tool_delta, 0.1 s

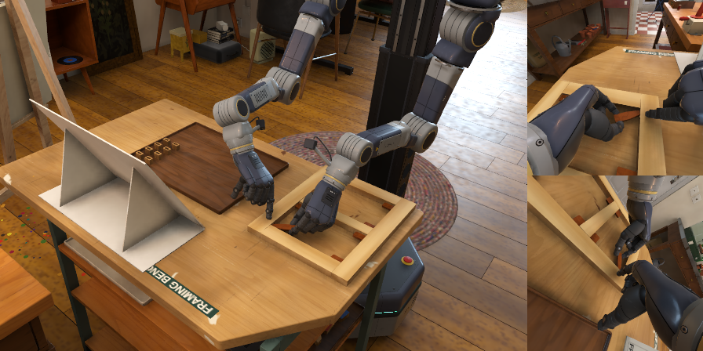R -5 744 957, -21 97 -14, 79 8 -61, 67, tips 15 -9 124, 15 103 124, 6 43 74, -9 41 66, -21 40 59. L 100 762 897, -52 84 13, 14 -6 99, 5, tips 16 -33 124, 15 -61 126, 6 -45 63, -10 -43 56, -22 -42 51. Base. Camera 778, 2 56 83, 100 -3 0

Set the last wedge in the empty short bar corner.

R500500501501500500499t500500500i501498501m500500499r500500500l500500500 L500500500500500500495t501491497i502511496m500501501r500500500l501501500 B500500500
